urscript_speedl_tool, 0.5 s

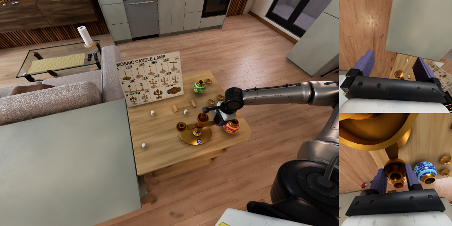R 270 593 341, 0 100 0, -21 0 98, 46. L -405 307 -81, 0 100 0, -35 0 94, 94. Base. Camera 752, 0 84 54, 100 0 0

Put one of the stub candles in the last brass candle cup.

speedl(in_tool([0.036, 0.050, -0.074, 0.00, 0.00, -0.03]), a=5) # right
rq_move(147) # right
speedl(in_tool([0.000, 0.000, 0.000, 0.00, 0.00, 0.00]), a=5) # left
rq_move(0) # left
set_base([0.000, 0.000, 0.000])
